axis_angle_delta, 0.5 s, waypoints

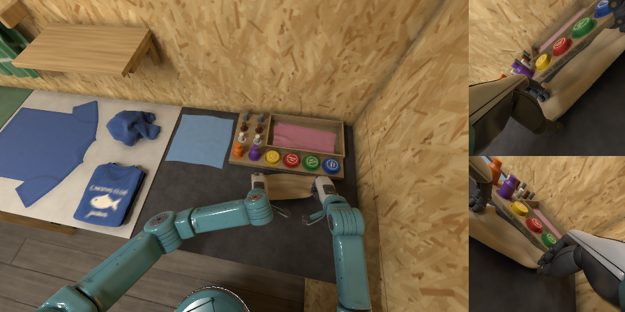R 701 -140 48, 16 6 -98, 91 37 17, 0, tips 14 36 126, 22 48 125, 5 48 125. L 620 35 15, 1 1 -100, -91 -42 -2, 60, tips 15 -9 125, 21 -84 126, 4 -85 125. Base. Camera 373 -38 781, 40 27 -88, 46 -89 -6

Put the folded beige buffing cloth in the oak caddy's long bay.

right position: 0.0 0.0 0.0; gripper: 0.1; thumb: 0.4 3.3 -1.5; index: -0.4 -1.9 -1.0; middle: 0.0 -0.9 -0.5
left position: -0.1 0.0 0.1; rotation: 0.36 -0.93 0.01 2.8; gripper: 6.0; thumb: -0.1 0.1 -0.1; index: 0.0 -0.1 -0.1; middle: 0.0 0.0 0.0
base: 0.1 0.0 0.0
